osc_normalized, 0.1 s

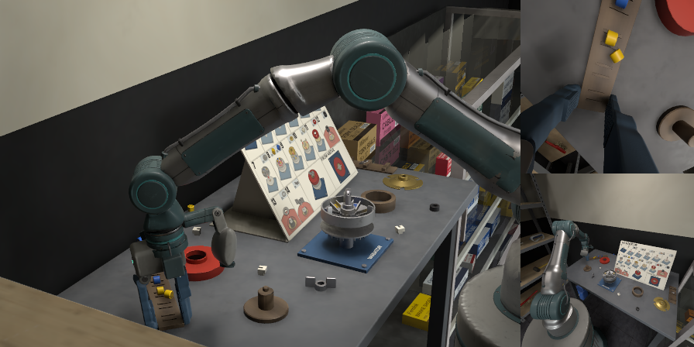R 465 456 15, -6 -10 -99, -46 -88 12, 43. Base. Camera -420 1112 719, 67 -64 -38, -70 -72 -1

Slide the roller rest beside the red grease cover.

[0.000, 0.000, 0.000, 0.000, 0.000, 0.000, 0.11, 0.000, 0.000, 0.000]
